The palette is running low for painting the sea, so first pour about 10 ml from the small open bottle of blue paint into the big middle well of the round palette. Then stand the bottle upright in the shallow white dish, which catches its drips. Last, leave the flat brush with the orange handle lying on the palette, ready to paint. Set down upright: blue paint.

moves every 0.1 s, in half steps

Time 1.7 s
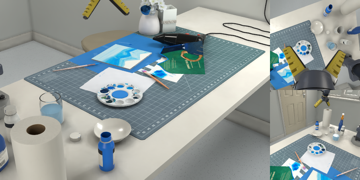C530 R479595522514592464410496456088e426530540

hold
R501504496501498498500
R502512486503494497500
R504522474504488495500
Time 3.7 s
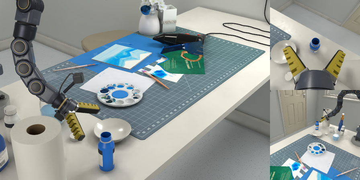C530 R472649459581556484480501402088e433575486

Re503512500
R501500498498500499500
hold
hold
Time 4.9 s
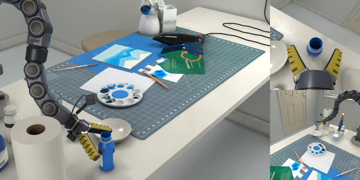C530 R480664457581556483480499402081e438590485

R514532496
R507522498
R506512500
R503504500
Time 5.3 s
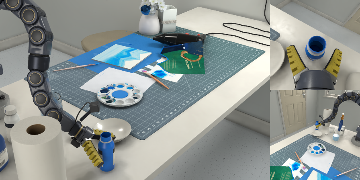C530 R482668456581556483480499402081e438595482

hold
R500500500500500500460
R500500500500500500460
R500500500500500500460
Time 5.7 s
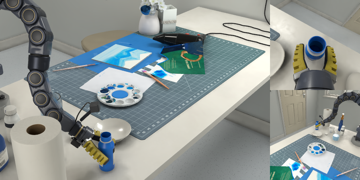C530 R482668456581556483480499402045e438595482

R500500500500500500460
R500500500500500500460
R498500499500500500490
R500500500500500500490
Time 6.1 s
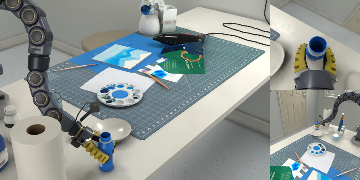C530 R482669456581556483480499402042e438595482

R500500500500500500490
hold
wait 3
R500494500
R500486503
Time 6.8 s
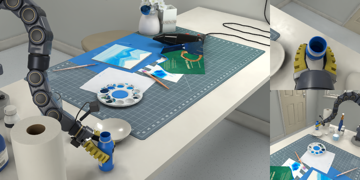C530 R482668456581556483480499402042e438595482

R505476512500496500500
R510468522500492500500
R516460534500490500500
R520458551500486500500
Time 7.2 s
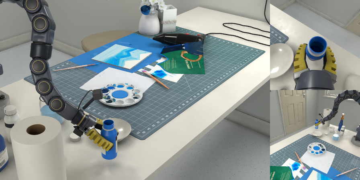C530 R484660463582556488486499401042e439589488

R524458568500480500500
R527458583500476500500
R526468596503472500500e511472559
R527476604507472501500
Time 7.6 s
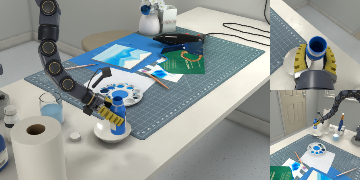C530 R490652481583556505505501400042e442583501

R523486609513476503500
R518494612517478504500
R509500613523484507500
R505504615531488510500
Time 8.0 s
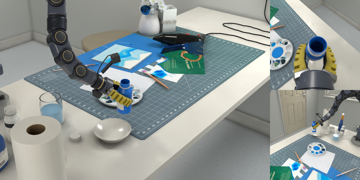C530 R493651506578557525519516403042e444580514

R500508615537492513500e513494534
R494512615541494516500
R487514615542496522500
R482514614540498524500
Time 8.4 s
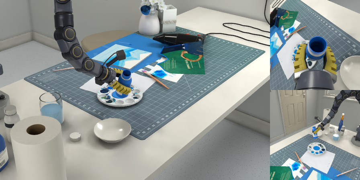C530 R491654531569557545517547413042e446580522

R478514610538498527500
R473516609536498528500
R471518596532498527500e512510526
R470520585528498526500
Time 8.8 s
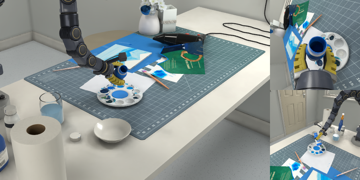C530 R485658554556556560506570429042e449581529

R475518570523498522500
R479516553517498520500
R483514538511498515500
R488510524506500508500
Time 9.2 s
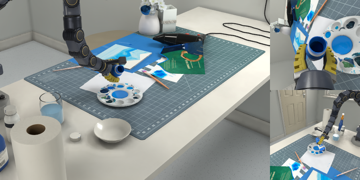C530 R480661565548556567497578438042e450585534

hold
R499502502502500501500
hold
hold
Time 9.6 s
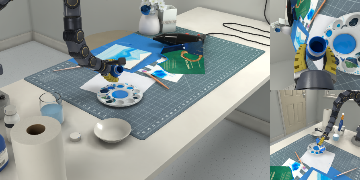C530 R480662566548556568496579438042e450585534

R499502502502504504500
R497506503505508510500
R498510506511512515500
R496514507516516521500
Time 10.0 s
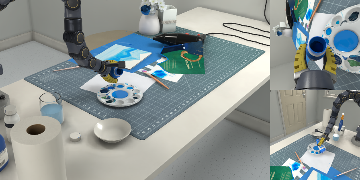C530 R480663567548556568485581444042e451586534

R499514507518518525500
R503510505518520525500
R507506504518520525500
R507504504518520525500
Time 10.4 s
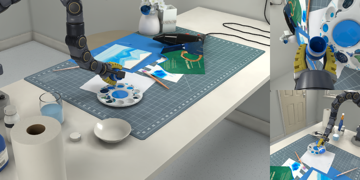C530 R480666568547556568461582459042e453589531

R507502501517520523500
R507500501516520521500
R506498500511514518500
R504498501508508512500
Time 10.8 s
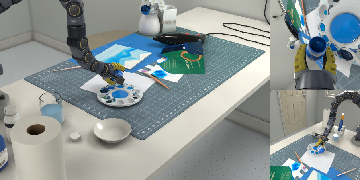C530 R482666568547556568445579473042e454589528

R503498500505504504500
R500500500
hold
hold
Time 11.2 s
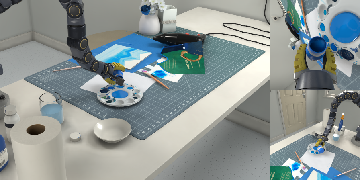C530 R482666568547556568444579475042e454589528

hold
hold
hold
hold
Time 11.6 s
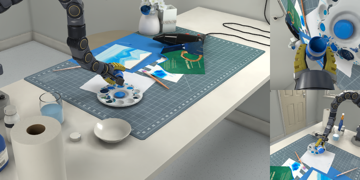C530 R482666568547556568444579475042e454589528

hold
hold
hold
hold
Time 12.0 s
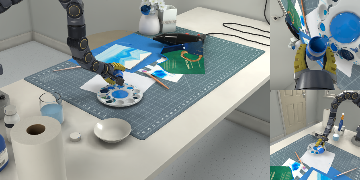C530 R482666568547556568444579475042e454589528

hold
hold
hold
hold
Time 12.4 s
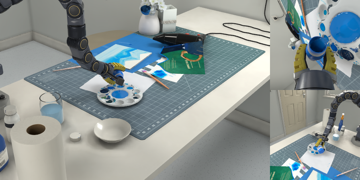C530 R482666568547556568444579475042e454589528

hold
hold
hold
hold
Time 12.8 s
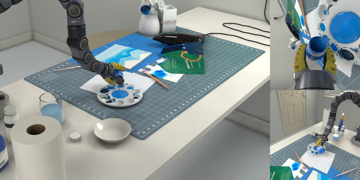C530 R482666568547556568444579475042e454589528

hold
hold
hold
hold
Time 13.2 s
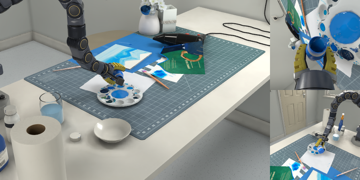C530 R482666568547556568444579475042e454589528

hold
hold
hold
hold
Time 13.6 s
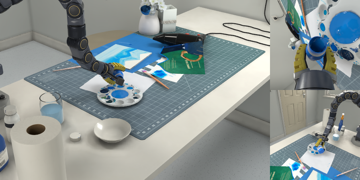C530 R482666568547556568444579475042e454589528

hold
hold
hold
hold
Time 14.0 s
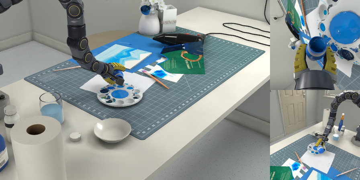C530 R482666568547556568444579475042e454589528

hold
hold
hold
hold
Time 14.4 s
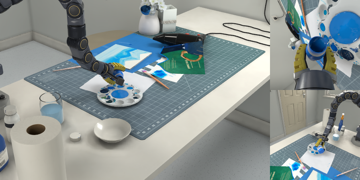C530 R482666568547556568444579475042e454589528

hold
R497498500494494492500
R494498498487484481500
R491496498479474469500
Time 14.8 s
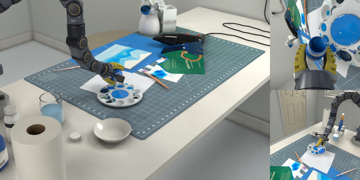C530 R481666568547556568454582465042e454589529

R490492497473468461500e490492518
R490488494470466459500e488488521
R491486492471466460500e485486524
R492488494476472467500e486490522
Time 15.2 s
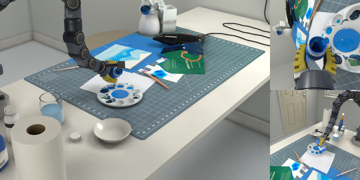C530 R479663566547556568492580441042e451587534

R495492493483480477500e490494515
R498496496490490487500e494496508
R500498500
hold
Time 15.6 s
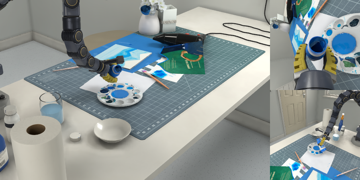C530 R478662566548556568503576435042e450586536

hold
hold
hold
hold
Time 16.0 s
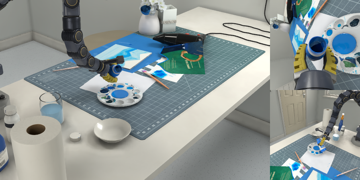C530 R479662566548556568502576436042e450586536

hold
hold
hold
hold
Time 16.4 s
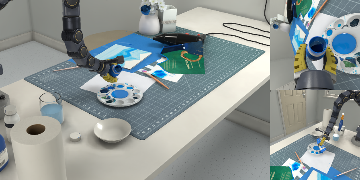C530 R479662566548556568502576436042e450586536

hold
hold
hold
hold
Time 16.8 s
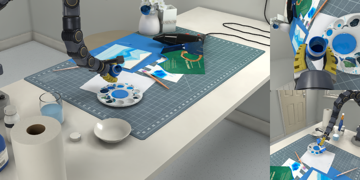C530 R479662566548556568502576436042e450586536

hold
hold
hold
hold
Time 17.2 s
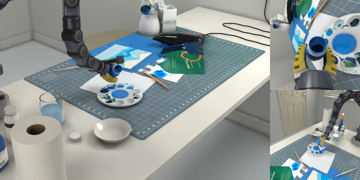C530 R479662566548556568502576436042e450586536

hold
R502496494497496495500
R504490485492492491500
R510484467487490484500
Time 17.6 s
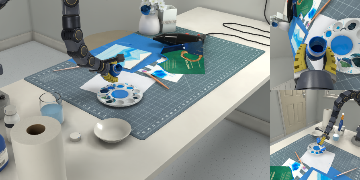C530 R479661563548556568509574433042e449585535

R517480449482488475500
R521478429476484469500
R522480412472482465500
R519486403470482464500
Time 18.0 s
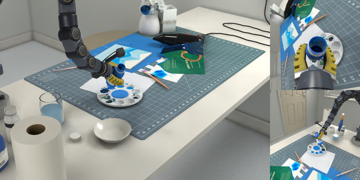C530 R484656547553556563534555423042e447582529

R514492399469484466500
R511496397466484466500e492506438
R508500394466482466500
R504502396469484469500e491508424
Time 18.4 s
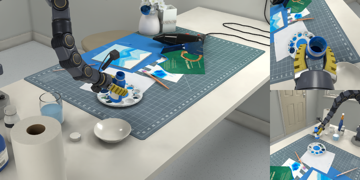C530 R486656524560556557555523420042e445584516

R497504398471488473500e490506418
R492506399474494478500e486506420
R489510404480498486500e483508420
R489518420488502492500e485512425
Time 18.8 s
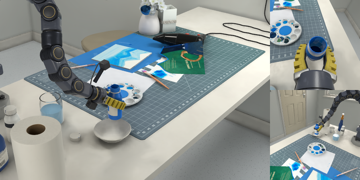C530 R485658503566556550560501420042e442585498

R489524438495504496500
R491530461498504499500
R496530481500504500500
R499524492
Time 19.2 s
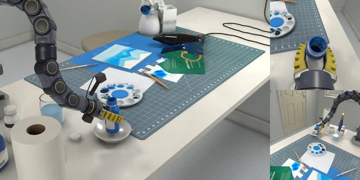C530 R483664495568556548558500418042e440590487

R498516499
R500508500
hold
R500500500
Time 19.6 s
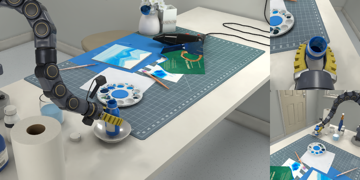C530 R483666495568556548557500418042e440592486

hold
hold
hold
hold
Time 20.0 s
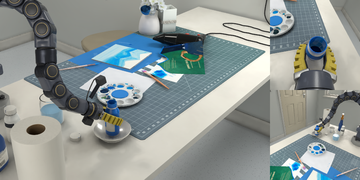C530 R483666495568556548557500418042e440592486

hold
hold
hold
hold
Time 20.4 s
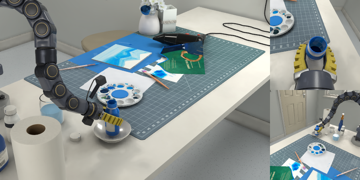C530 R483666495568556548557500418042e440592486

hold
hold
hold
hold
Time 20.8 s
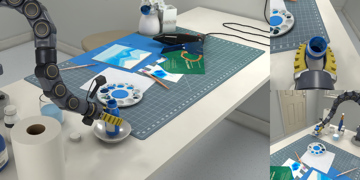C530 R483666495568556548557500418042e440592486

hold
hold
hold
hold
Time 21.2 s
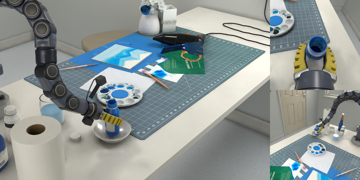C530 R483666495568556548557500418042e440592486

hold
hold
hold
hold
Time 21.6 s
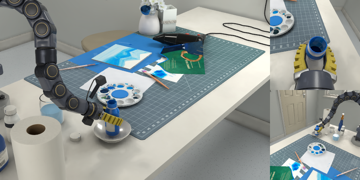C530 R483666495568556548557500418042e440592486

hold
hold
hold
hold
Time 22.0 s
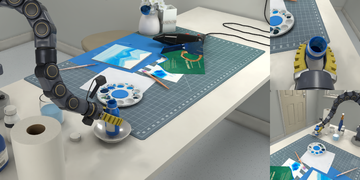C530 R483666495568556548557500418042e440592486

hold
R498502499
R498508499
R500510500
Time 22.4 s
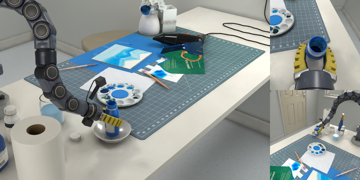C530 R483667495568556548557500418042e440593486

R500508500
R500508500
R500500500
hold
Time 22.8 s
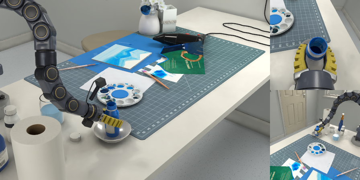C530 R483667495568556548557500418042e440593485

hold
hold
hold
hold
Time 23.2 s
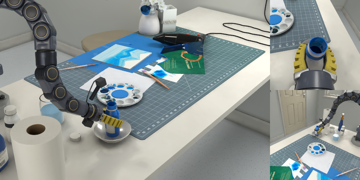C530 R483667495568556548557500418042e440593486

R500498500500500500537
hold
hold
hold
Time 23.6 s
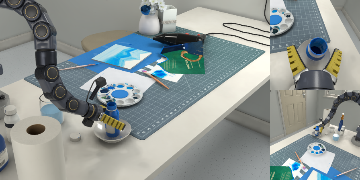C530 R483667495568556548557500418081e440593486

hold
hold
hold
hold
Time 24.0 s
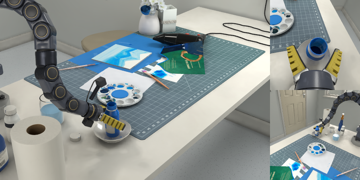C530 R483667495568556548557500418081e440593486

hold
hold
hold
R497490497
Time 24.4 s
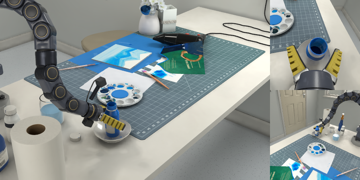C530 R483667495568556548557500418081e440593486

R493478496
R491462495
R491448495
R497438500500498500500
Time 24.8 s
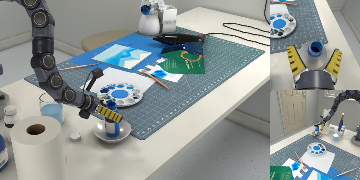C530 R481657494568556547557499418081e439587489

R506440508499496502500
R526454528499494502500
R548470546499494502500
R568490565499494504500
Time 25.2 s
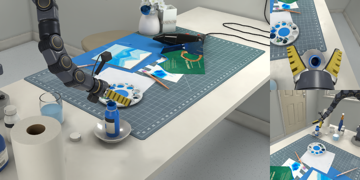C530 R489649501565558549561499421081e441578497

R585504580497494503500
R593506592497496500500
R592506599497500500497
R589504602497504500500
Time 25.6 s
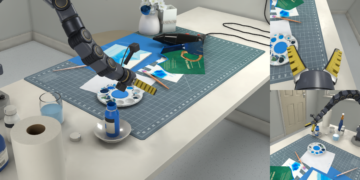C530 R509650522563560550563499422079e449581507

R588500606500508500486
R584496608500514500500
R580496610501520498485
R574496610501528498500
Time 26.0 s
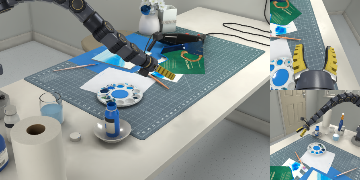C530 R527650546568560542553499415056e457585520

R567500612501534498485
R557502609504542498500
R544510603504548501488
R527516591506554502500e504558588
